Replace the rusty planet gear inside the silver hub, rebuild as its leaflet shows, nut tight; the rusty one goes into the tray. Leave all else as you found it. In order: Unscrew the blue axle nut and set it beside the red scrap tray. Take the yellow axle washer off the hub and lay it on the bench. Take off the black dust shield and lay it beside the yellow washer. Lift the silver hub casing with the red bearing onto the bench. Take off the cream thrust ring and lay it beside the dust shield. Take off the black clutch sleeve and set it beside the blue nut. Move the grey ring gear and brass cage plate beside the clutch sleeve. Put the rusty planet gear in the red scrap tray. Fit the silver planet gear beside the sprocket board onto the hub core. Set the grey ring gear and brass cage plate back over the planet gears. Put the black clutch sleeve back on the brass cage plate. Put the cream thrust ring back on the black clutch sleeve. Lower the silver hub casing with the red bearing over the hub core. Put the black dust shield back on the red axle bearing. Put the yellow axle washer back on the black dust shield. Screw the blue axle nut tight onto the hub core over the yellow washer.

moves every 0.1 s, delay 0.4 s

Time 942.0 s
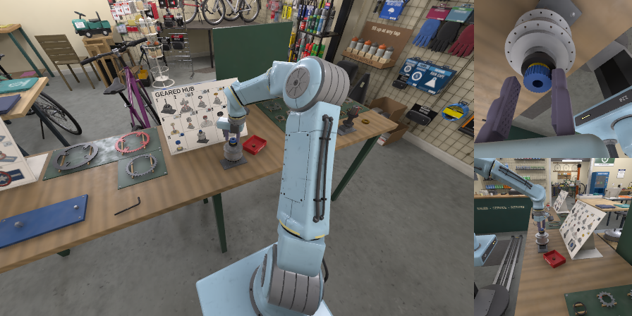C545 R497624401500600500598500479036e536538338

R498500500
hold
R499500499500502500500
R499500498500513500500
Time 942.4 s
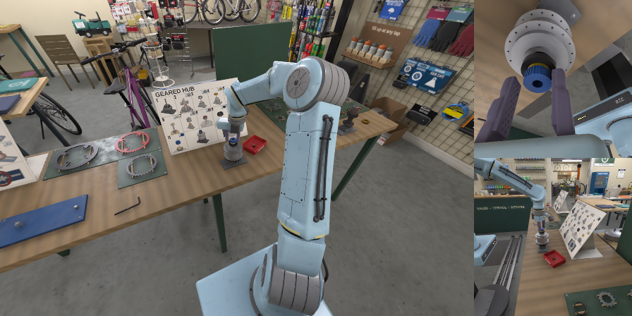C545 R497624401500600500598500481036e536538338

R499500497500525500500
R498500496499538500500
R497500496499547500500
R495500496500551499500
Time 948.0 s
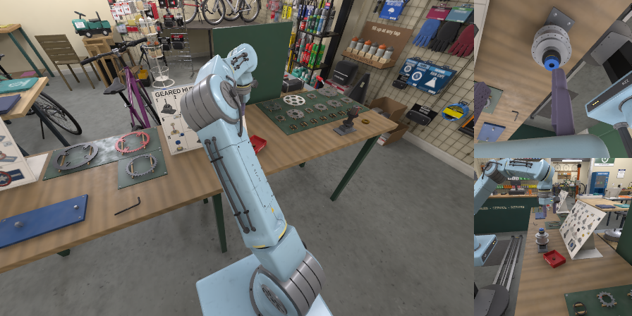C545 R502599412500600500593500462072e484545332

hold
hold
hold
hold
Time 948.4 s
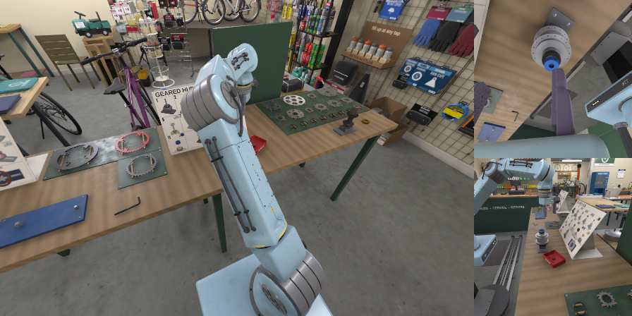C545 R502599412500600500593500462072e484545332

hold
hold
hold
hold
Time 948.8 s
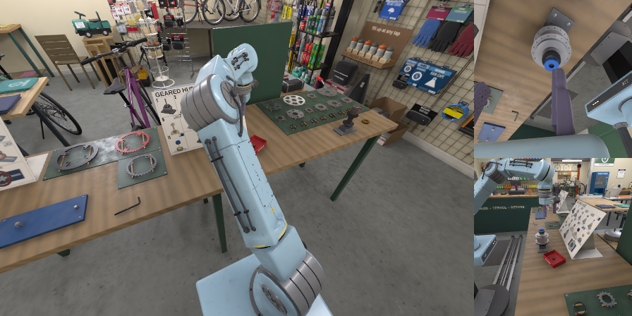C545 R502599412500600500593500462072e484545332

done
